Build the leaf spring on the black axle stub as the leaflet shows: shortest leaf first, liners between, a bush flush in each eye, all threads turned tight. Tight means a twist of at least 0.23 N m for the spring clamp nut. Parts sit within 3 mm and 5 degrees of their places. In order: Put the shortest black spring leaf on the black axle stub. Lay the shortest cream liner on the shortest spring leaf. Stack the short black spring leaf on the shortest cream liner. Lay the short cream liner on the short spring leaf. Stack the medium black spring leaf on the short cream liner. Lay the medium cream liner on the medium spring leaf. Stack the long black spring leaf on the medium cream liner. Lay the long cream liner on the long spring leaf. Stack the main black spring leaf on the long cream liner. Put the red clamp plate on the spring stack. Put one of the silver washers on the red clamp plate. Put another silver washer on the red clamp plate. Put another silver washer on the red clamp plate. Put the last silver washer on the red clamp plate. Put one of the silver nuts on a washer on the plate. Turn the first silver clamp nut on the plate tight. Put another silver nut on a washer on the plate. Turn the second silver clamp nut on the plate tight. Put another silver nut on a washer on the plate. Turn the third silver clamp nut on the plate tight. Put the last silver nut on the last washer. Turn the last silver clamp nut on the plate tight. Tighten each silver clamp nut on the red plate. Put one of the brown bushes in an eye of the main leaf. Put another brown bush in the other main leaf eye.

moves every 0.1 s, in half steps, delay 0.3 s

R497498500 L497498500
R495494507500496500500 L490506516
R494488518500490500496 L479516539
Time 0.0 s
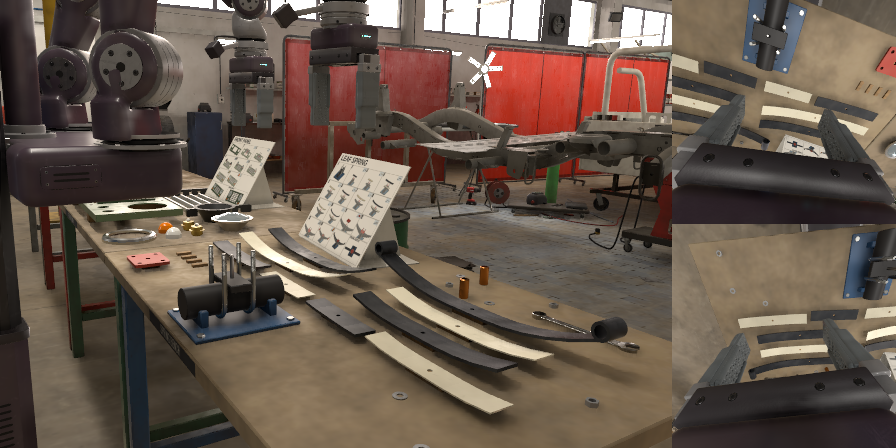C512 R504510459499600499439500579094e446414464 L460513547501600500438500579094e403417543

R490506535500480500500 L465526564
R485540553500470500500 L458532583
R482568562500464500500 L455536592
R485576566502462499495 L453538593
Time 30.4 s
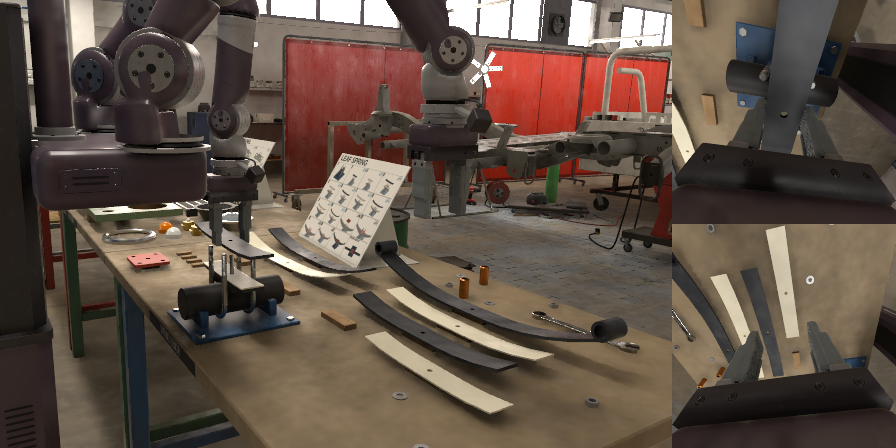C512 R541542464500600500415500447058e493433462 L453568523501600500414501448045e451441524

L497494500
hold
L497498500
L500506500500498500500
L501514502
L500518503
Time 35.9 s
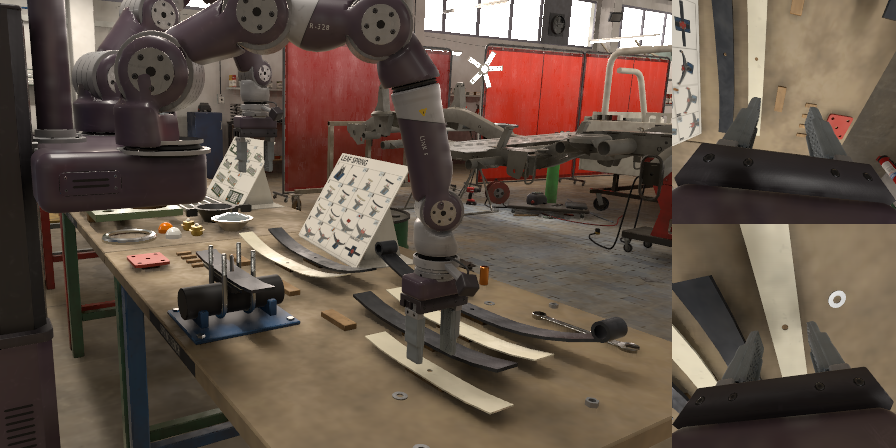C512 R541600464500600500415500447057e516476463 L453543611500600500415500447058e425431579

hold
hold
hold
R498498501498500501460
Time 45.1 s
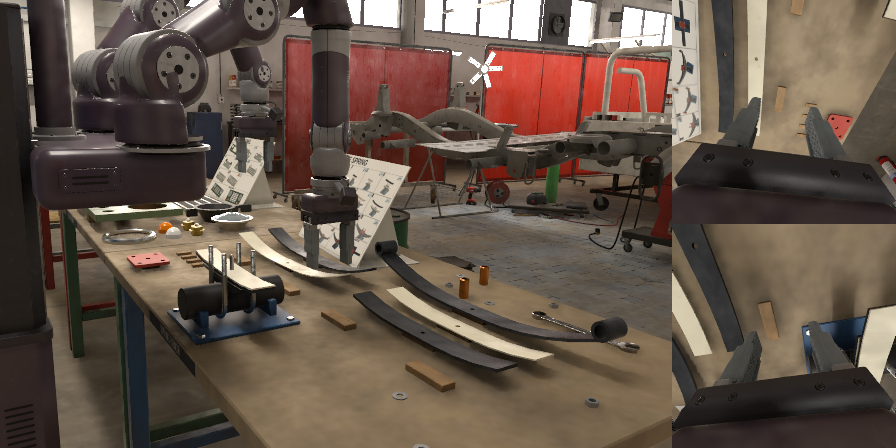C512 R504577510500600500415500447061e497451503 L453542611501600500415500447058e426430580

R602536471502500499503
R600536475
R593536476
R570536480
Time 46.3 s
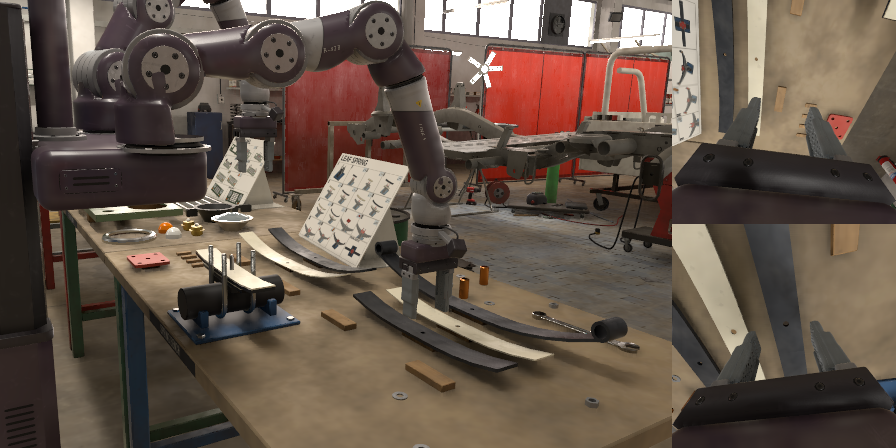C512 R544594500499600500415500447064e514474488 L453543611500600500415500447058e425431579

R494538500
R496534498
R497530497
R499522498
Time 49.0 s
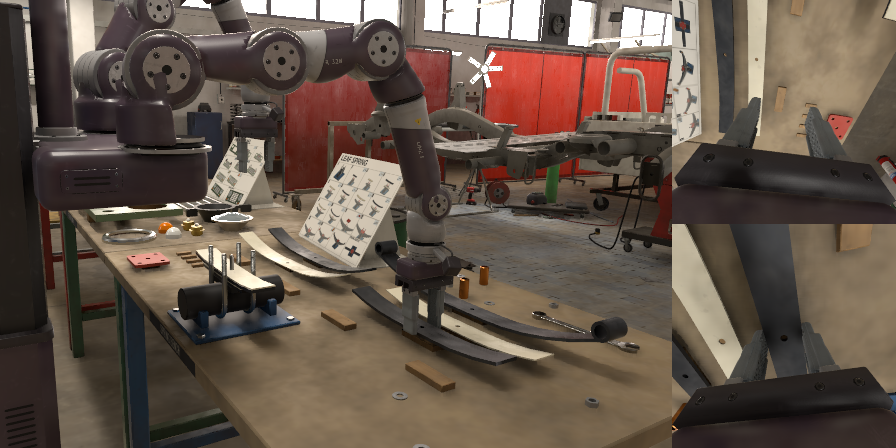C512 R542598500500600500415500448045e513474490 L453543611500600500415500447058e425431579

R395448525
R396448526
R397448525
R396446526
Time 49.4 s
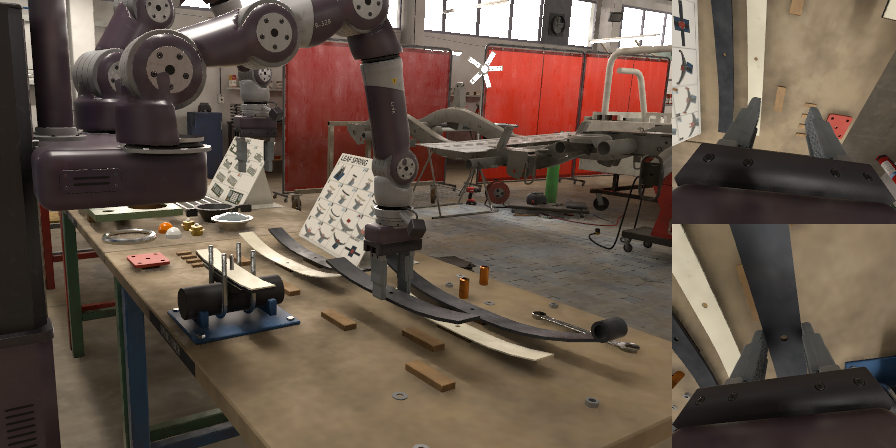C512 R526586504501600500415501448045e506461495 L453543611500600500415500447058e425431579

R395448525
R396448526
R396454526e414462529 Le503502503
R396460529
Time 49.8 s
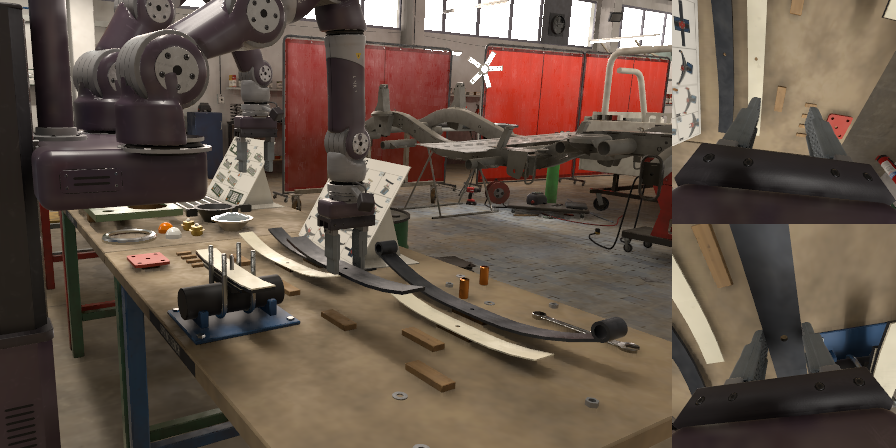C512 R502575511501600500415501448045e491447504 L453543611500600500415500447058e425431579

R394474533
R393484539
R390492534
R389492524
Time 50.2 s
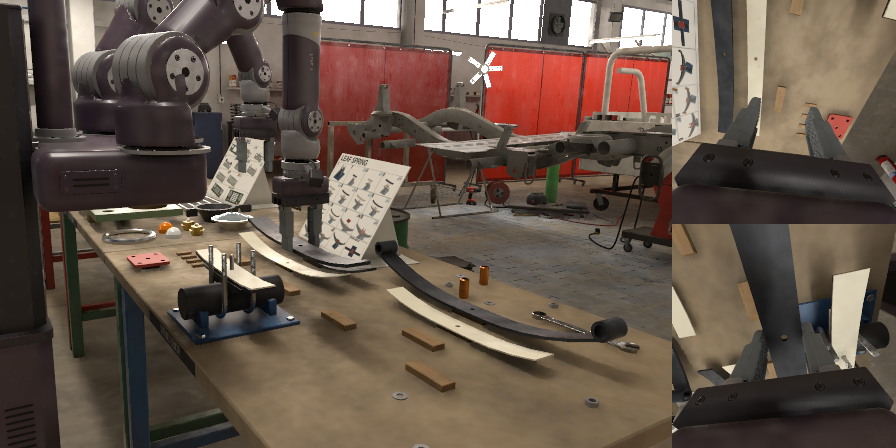C512 R481567517500600500414500448045e473440511 L453543611500600500415500447058e425431579

R410498514
R434506509
R467506505
R489500502e480512446
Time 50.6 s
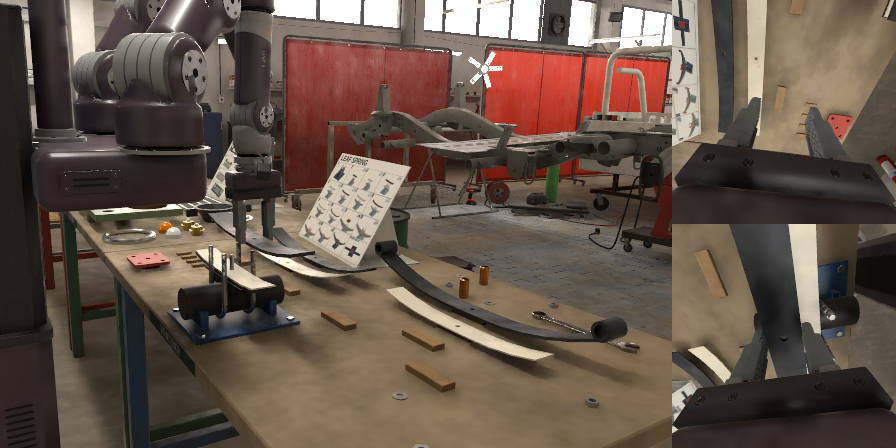C512 R459567523502600499414501448045e455440519 L453543611500600500415500447058e425431579

Re487508442
Re487506442
hold
R496494498
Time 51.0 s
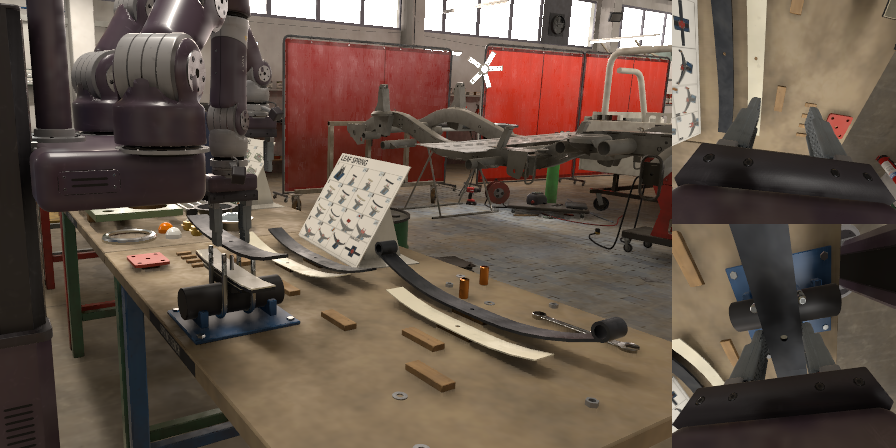C512 R453569524501600499415500447045e452441521 L453543611500600500415500447058e425431579

hold
R499500496
R499508496
R499512496
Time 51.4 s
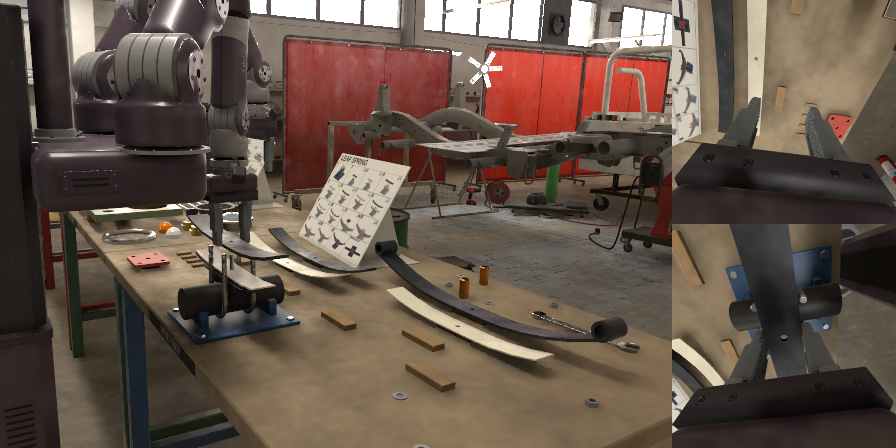C512 R453569524501600500415500447045e451442521 L453543611500600500415500447058e425431579

R497514497
R497514497
R499516496
R500522497500500500500
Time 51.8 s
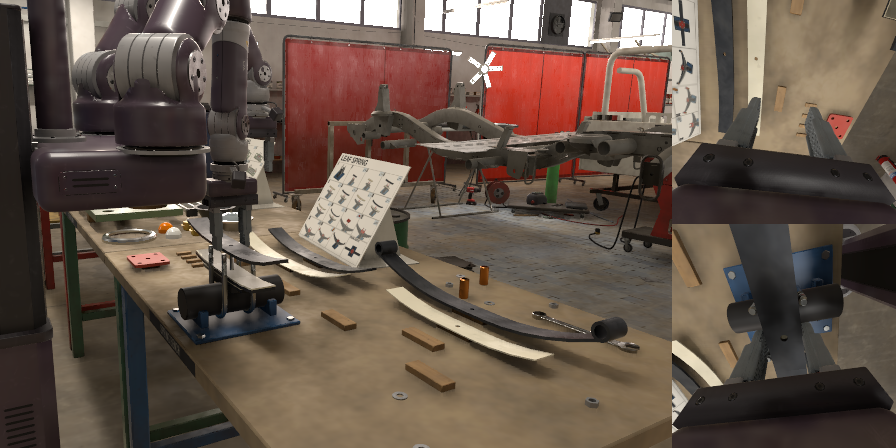C512 R453572524500600500415500447045e452445524 L453543611500600500415500447058e425431579

R500530500
R499528498
R499518498
R499506498
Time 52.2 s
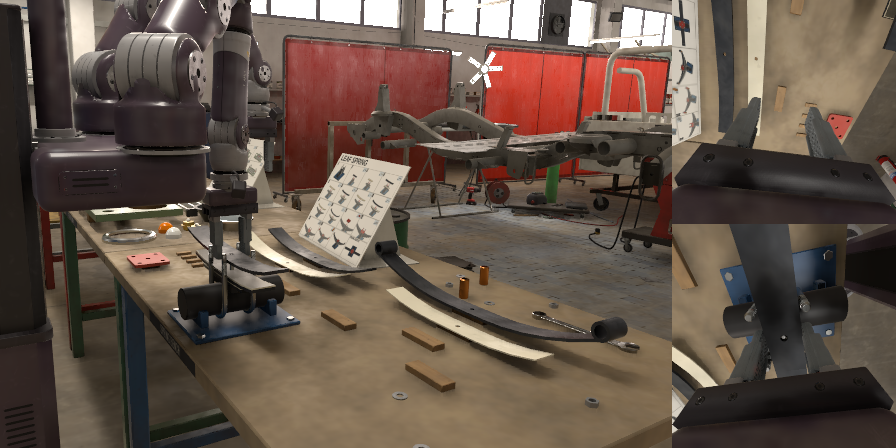C512 R453578523501600499415500448045e453451528 L453543611500600500415500447058e425431579

hold
hold
hold
R499502498500500500513
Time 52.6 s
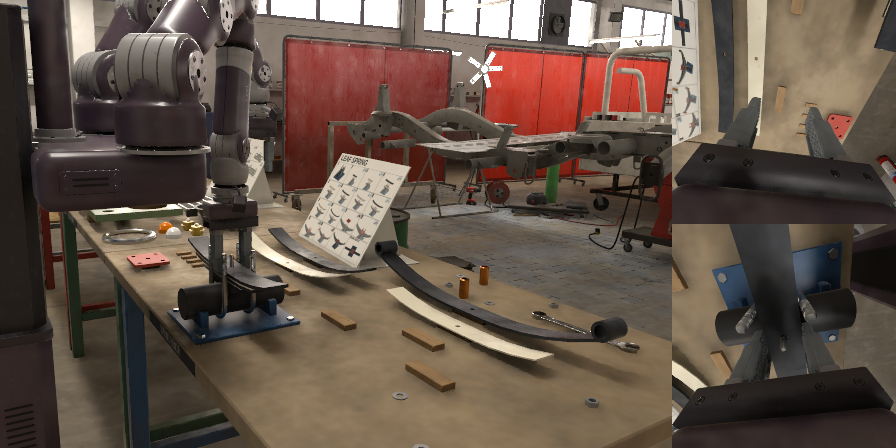C512 R453582523500600499415500447045e453454529 L453543611500600500415500447058e425431579

hold
hold
hold
R499486496
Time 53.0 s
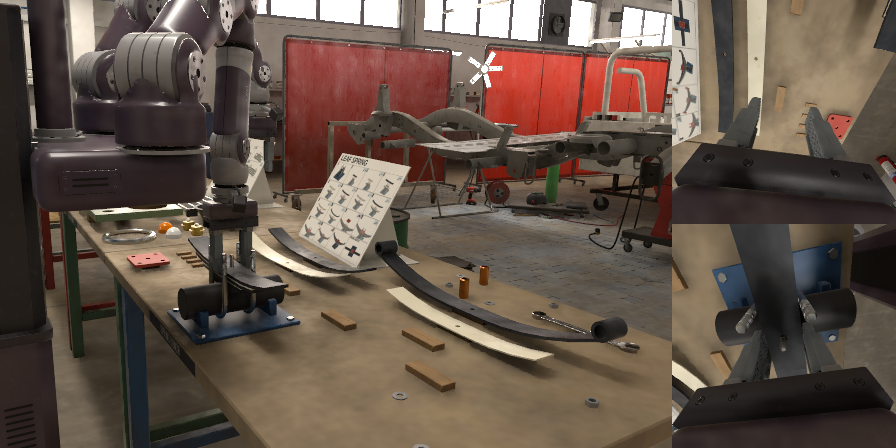C512 R453582524500600499415500447058e453455529 L453543611500600500415500447058e425431579

R499460496
R503434495
R515418490
R537428479
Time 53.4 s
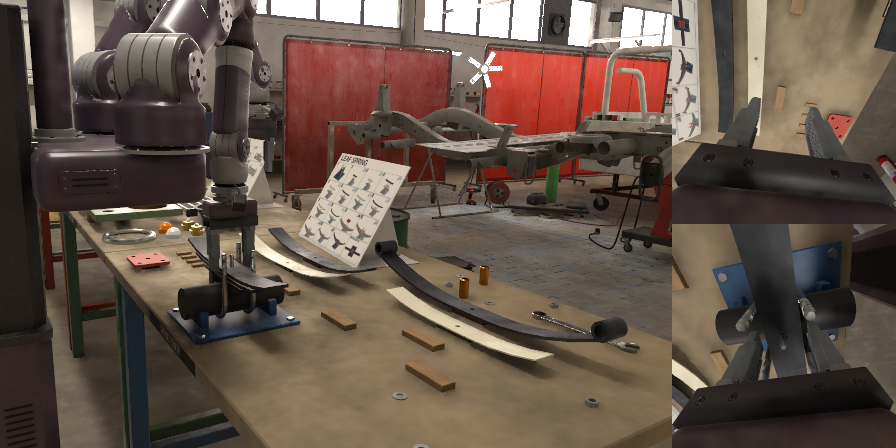C512 R453579523500600499415500447058e453451527 L453543611500600500415500447058e425431579

R571460463500500500500
R596492452500500500503
R607506450
R608512457
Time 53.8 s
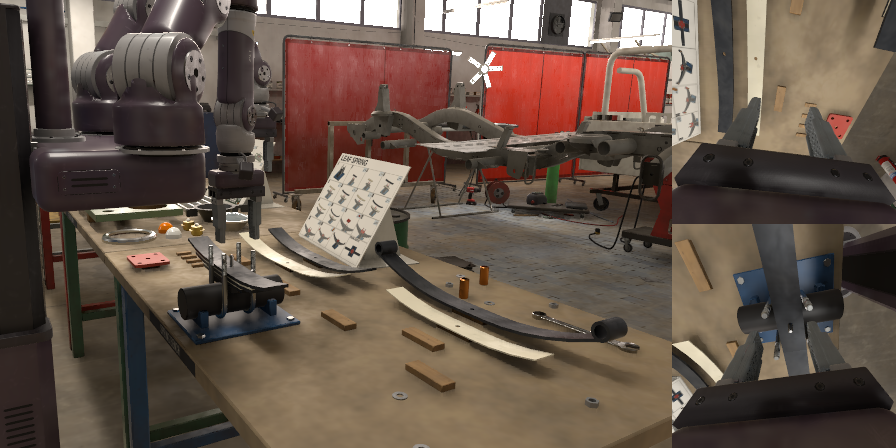C512 R460566520500600500415500447058e459438516 L453543611500600500415500447058e425431579

R607518469500500497500
R598522482
R580522492
R566520497
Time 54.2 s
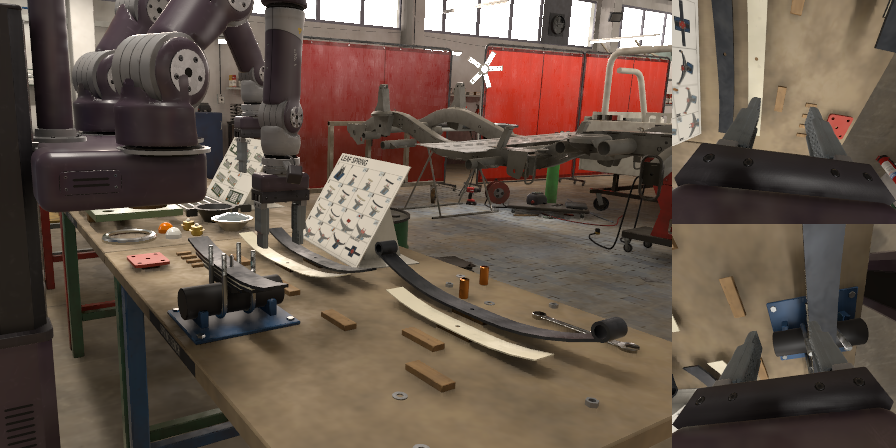C512 R480567512499600500415499447061e474439509 L453543611500600500415500447058e425431579

R563520496
R580524498
R600528496
R611528497
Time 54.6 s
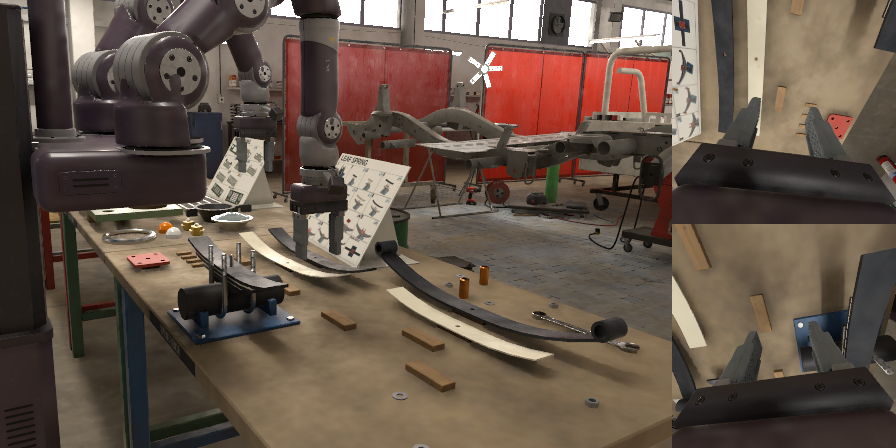C512 R496572511500600500415500447061e487444504 L453543611500600500415500447058e425431579

R612530499
R611530500
R609530498500500497503
R612530499
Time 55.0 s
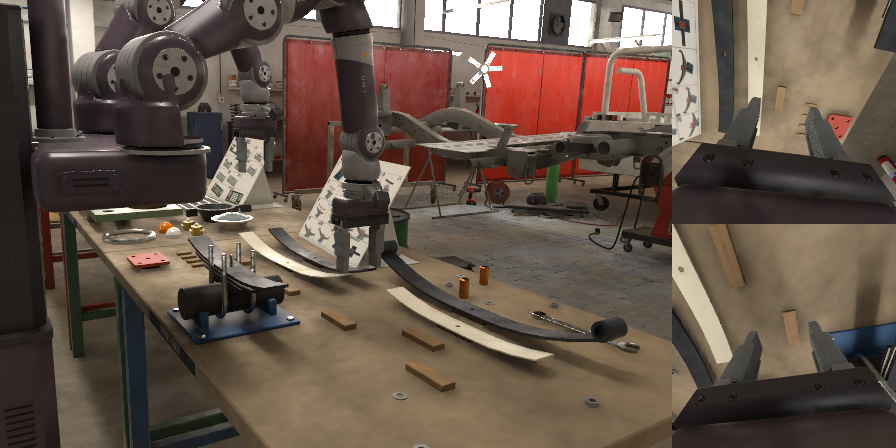C512 R520579511500600500415500448061e500455499 L453543611500600500415500447058e425431579

R609530498
R611530500
R608530500
R587532500
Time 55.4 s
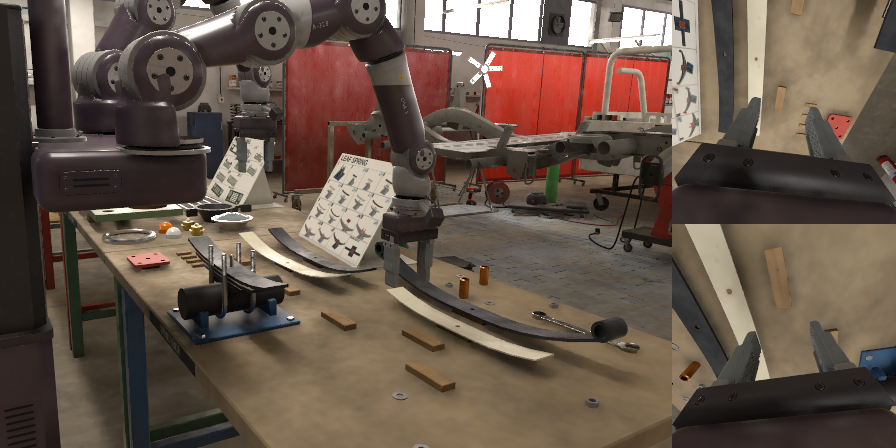C512 R542585512500600500415500448064e509468495 L453543611500600500415500447058e425431579

R560532499
R530522498
hold
hold
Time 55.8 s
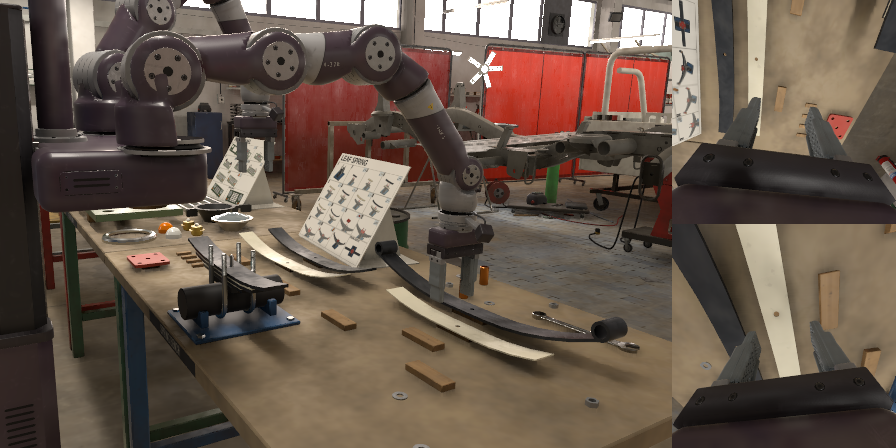C512 R559592512500600500415500448064e513482492 L453543611500600500415500447058e425431579

hold
R497518497500500500495
R496536495500500500493
R496544495
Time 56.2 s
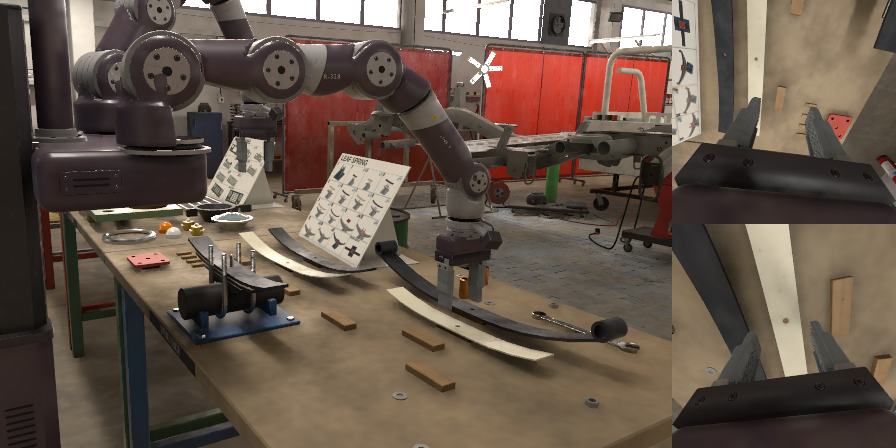C512 R562594511501600500415501448064e514488492 L453543611500600500415500447058e425431579

R497540497500500500500
R497534497
R497524497
R499512498
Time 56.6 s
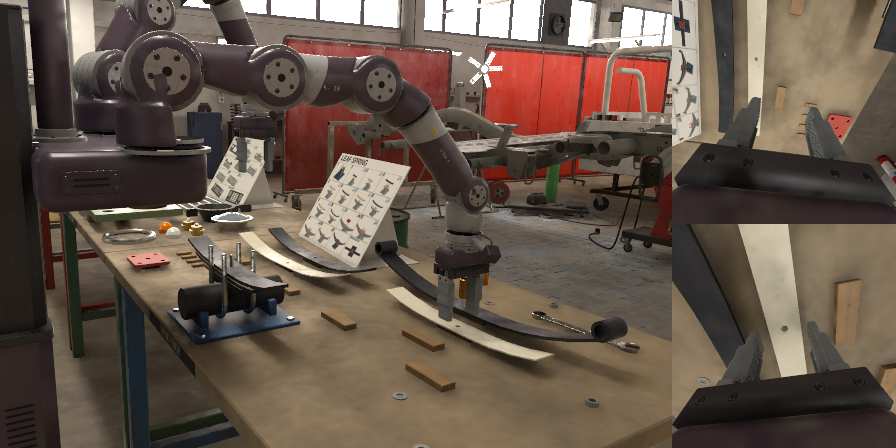C512 R561602511500600500415500448057e514496492 L453543611500600500415500447058e425431579

R497504500
hold
hold
hold
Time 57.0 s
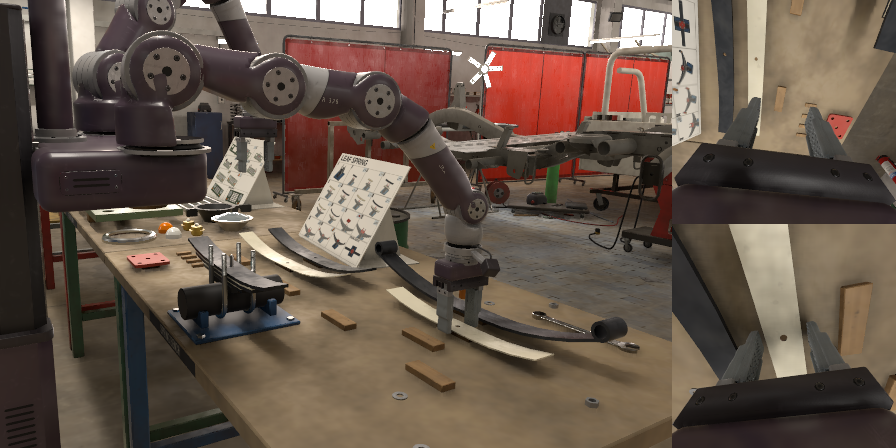C512 R561606511500600500415500448057e514500491 L453543611500600500415500447058e425431579

hold
R499498498500500500460
R499498498500500500460
R499498498500500500460
R499498498500500500490
R497498500500500500490
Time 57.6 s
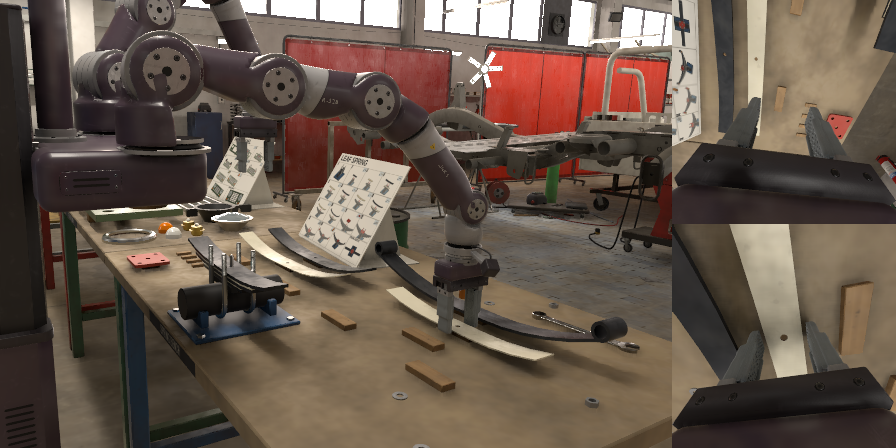C512 R561606511500600500415500448045e514500491 L453543611500600500415500447058e425431579

R497498500500500500490
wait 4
R495468497
R486440499
R459424504
R424428507
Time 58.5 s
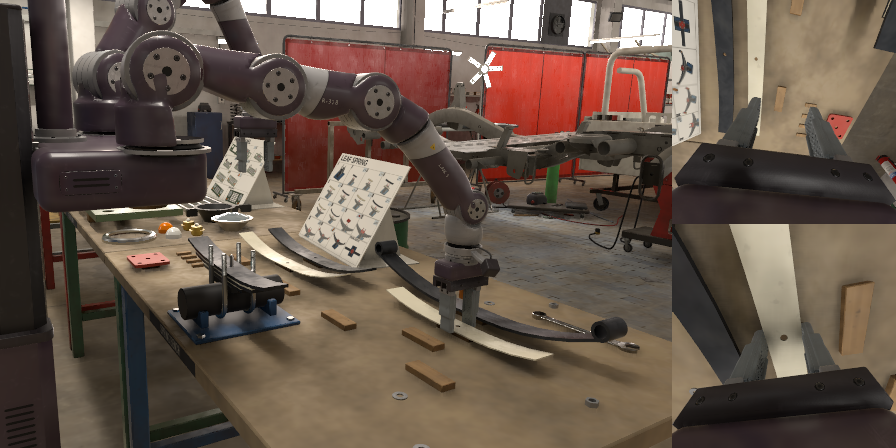C512 R561606511500600500415500448045e514500492 L453543611500600500415500447058e425431579

R402440508
R389452511
R383460511
R384462510
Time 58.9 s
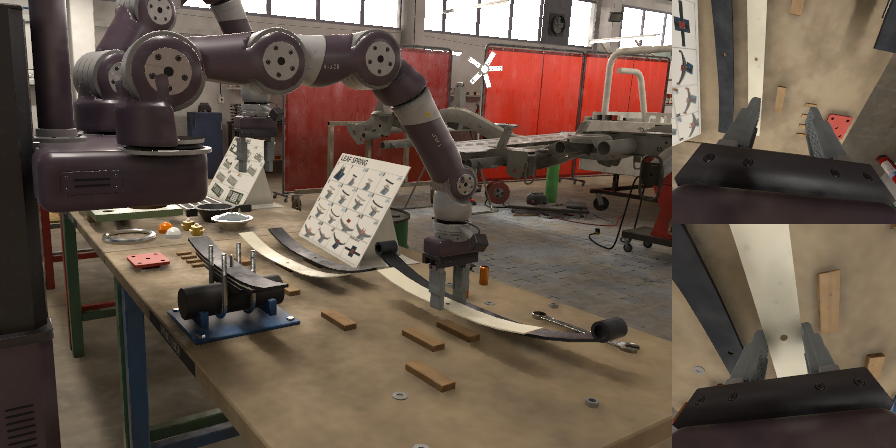C512 R551591512501600500415501448045e511475495 L453543611500600500415500447058e425431579

R386462511
R386462511
R384462510
R384462510
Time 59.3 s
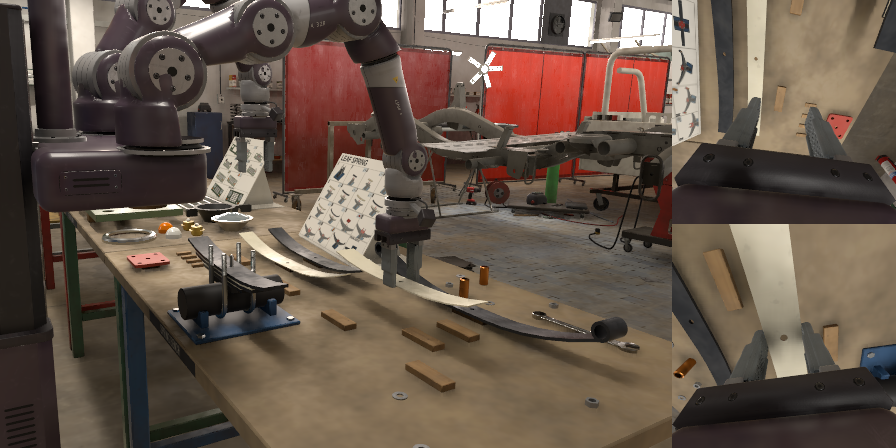C512 R528583515501600500415501448045e502460500 L453543611500600500415500447058e425431579

R384462510
R386462511
R384462510
R384464510
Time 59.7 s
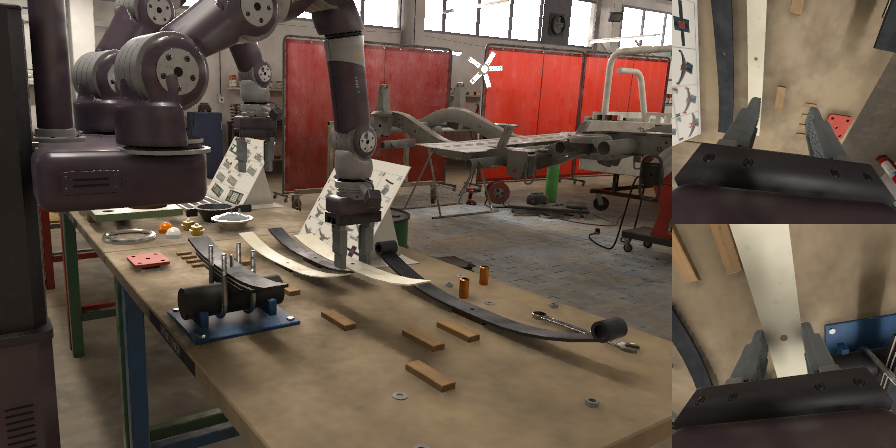C512 R505575517501600500415501448045e489449506 L453543611500600500415500447058e425431579

R383474511
R381482512e410482524 Le503500503
R380492511e401492514 Le503500503
R386496511e399500502 Le503500503
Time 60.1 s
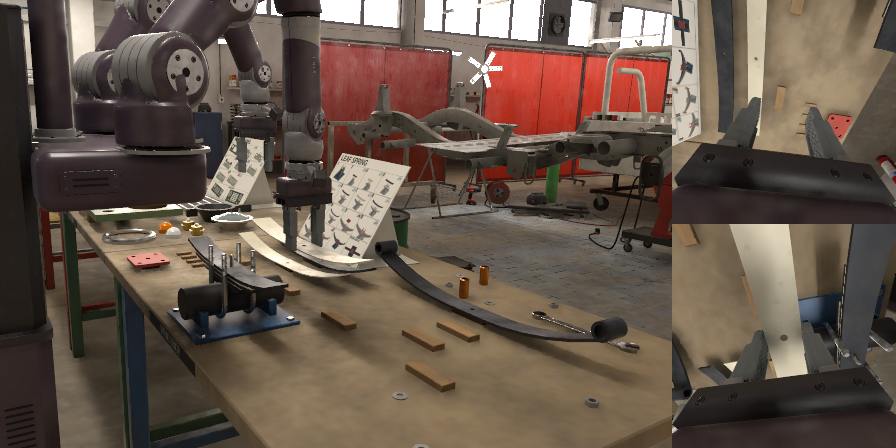C512 R485569520501600500415500448045e477442510 L453543611500600500415500447058e425431579

R407506511e416510498 Le503500500
R437512509e442516494 Le503500500
R467510505e468514493
Re488504495
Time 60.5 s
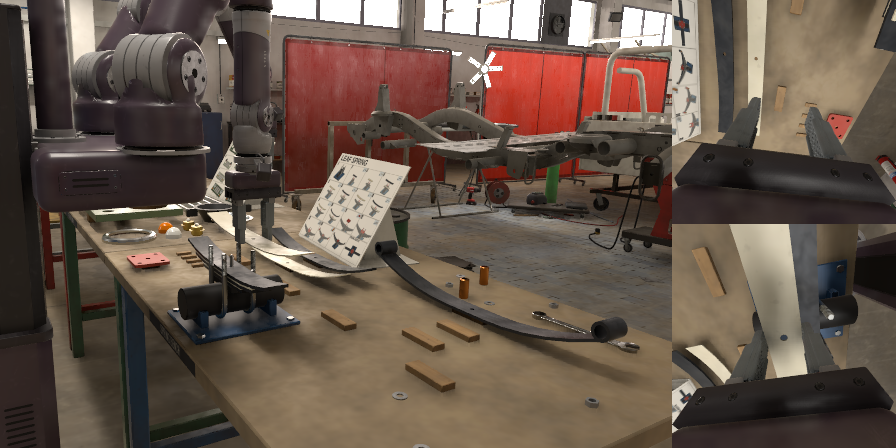C512 R461567522500600500415500448045e458440514 L453543611500600500415500447058e425431579

hold
hold
R500506497e497510490 Le502500499
R502512499e498516489 Le502500499
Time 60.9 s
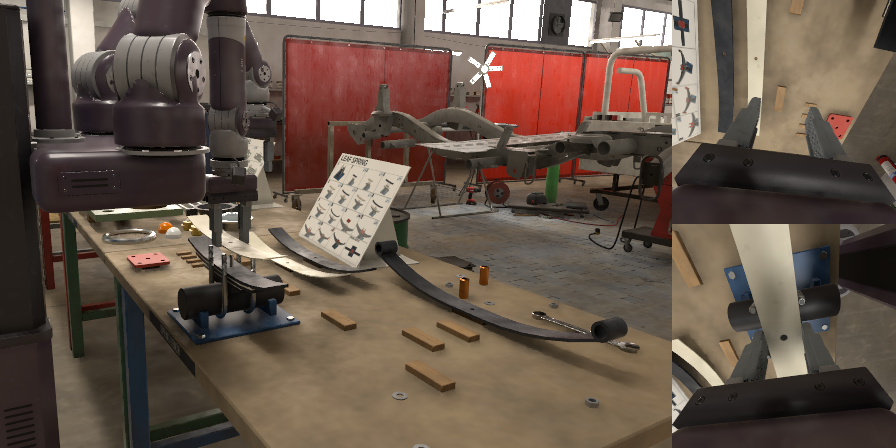C512 R453569523500600500415500447045e451442514 L453543611500600500415500447058e425431579

R502516499e499518498
R502518499e498518504 Le501502502
R500518500e500520506
R500520497e498520501 Le501500502
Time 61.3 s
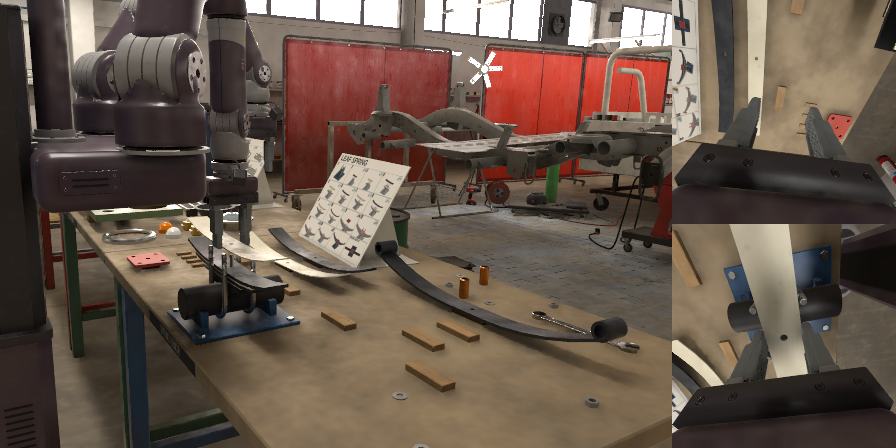C512 R453571523500600499415500447045e450444512 L453543611500600500415500447058e425431579

R499524496e497526500 Le501500502
R500526497e498528501 Le500498503
R500524497e498526504
R499518498e498520501 Le500502500
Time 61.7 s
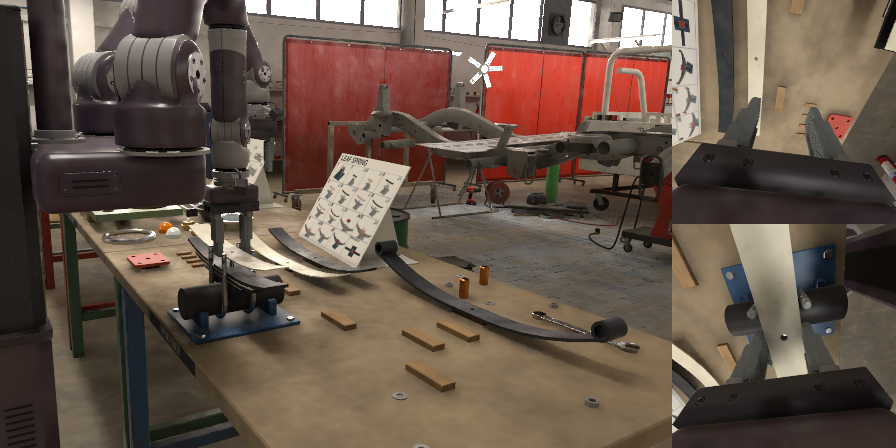C512 R453576524500600499415500447045e451450513 L453543611500600500415500447058e425431579

R499510498e497512500
Re498504501
hold
hold
